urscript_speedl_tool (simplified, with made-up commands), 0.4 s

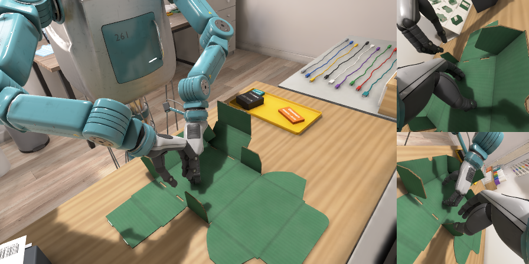R -78 437 419, 17 97 -18, 71 0 70, 21, tips 16 29 124, 21 65 125, 4 65 125. L -53 520 528, 0 100 -1, 2 1 100, 67, tips 14 -5 124, 21 -87 125, 4 -87 125. Base. Camera 537, -5 60 80, 100 8 0

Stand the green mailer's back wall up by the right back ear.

right: speedl(in_tool([-0.076, -0.001, 0.073, 0.00, -0.52, 0.00]), a=5)
right: rq_move(198)
right: set_thumb([0.000, 0.000, 0.000])
right: set_index([0.000, 0.000, 0.000])
right: set_middle([0.000, 0.000, 0.000])
left: speedl(in_tool([0.000, 0.000, 0.000, 0.00, 0.00, 0.00]), a=5)
left: rq_move(77)
left: set_thumb([0.000, 0.000, 0.000])
left: set_index([0.000, 0.000, 0.000])
left: set_middle([0.000, 0.000, 0.000])
set_base([0.000, 0.000, 0.000])
